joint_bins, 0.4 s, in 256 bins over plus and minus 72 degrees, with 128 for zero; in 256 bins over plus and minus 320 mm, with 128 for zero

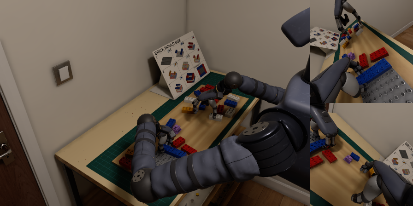R joints 24 38 -33 125 27 -87 35, 477 -171 108, 1 0 -100, 98 20 1, 75, tips 15 2 124, 24 91 125, 6 92 125, -10 40 66, -22 39 60. L joints 53 32 -68 86 82 -58 -39, 520 59 32, -1 0 -100, -15 99 0, 26, tips 15 -23 123, 23 -64 125, 6 -64 124, -10 -43 56, -22 -42 51. Torso joints 764. Camera -77 727 852, 58 -60 -55, -73 -68 -4

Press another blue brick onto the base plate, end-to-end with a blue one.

127 128 128 129 128 128 128 201 128 128 128 128 128 128 128 128 128 128 128 128 128 128 128 130 130 129 133 128 125 133 90 128 137 130 128 123 129 128 123 129 128 128 128 128 128 128 128
